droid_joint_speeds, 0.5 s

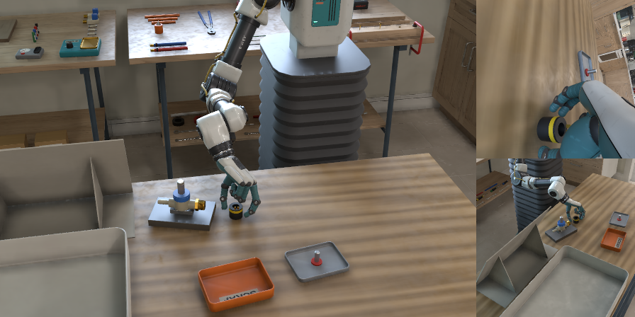R joints 13 29 96 46 -67 -63, 527 -357 21, 35 -25 -90, 56 83 -1, 51, tips 15 13 123, 24 78 125, 5 80 125, -10 42 59, -22 41 53. Torso joints 386. Base. Camera 1708 -554 945, -83 14 -54, 17 99 0

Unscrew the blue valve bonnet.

[0.05, 0.11, 0.20, 0.05, -0.17, 0.18, 0.48, 0.000, 0.003, 0.001, 0.000, 0.000, 0.000, 0.001, -0.002, 0.000, 0.000, -0.001, 0.011, 0.002, -0.005, 0.010, 0.000, 0.000, 0.000, 0.000]
